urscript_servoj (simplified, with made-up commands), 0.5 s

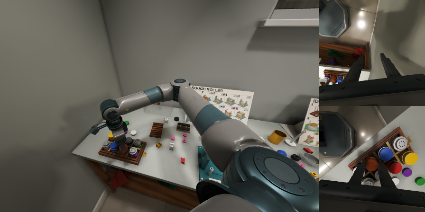R joints 86 30 -92 115 -95 88 1, 519 -88 82, 0 0 -100, 100 -9 0, 40. L joints 72 82 -43 131 101 -99 20, 435 407 269, 23 -13 -96, 50 87 0, 58. Torso joints 669. Base. Head -36 36. Camera 125 -49 610, 65 -48 -59, -59 -81 0
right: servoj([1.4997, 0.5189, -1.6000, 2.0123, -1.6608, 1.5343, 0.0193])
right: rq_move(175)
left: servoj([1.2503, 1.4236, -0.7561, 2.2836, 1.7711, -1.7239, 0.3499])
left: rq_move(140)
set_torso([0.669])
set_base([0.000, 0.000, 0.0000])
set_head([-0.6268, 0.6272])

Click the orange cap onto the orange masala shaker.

right: servoj([1.4914, 0.5188, -1.6037, 2.0041, -1.6650, 1.5308, 0.0116])
right: rq_move(255)
left: servoj([1.2514, 1.4182, -0.7569, 2.2789, 1.7695, -1.7279, 0.3499])
set_base([0.000, 0.000, 0.0002])
set_head([-0.6245, 0.6274])
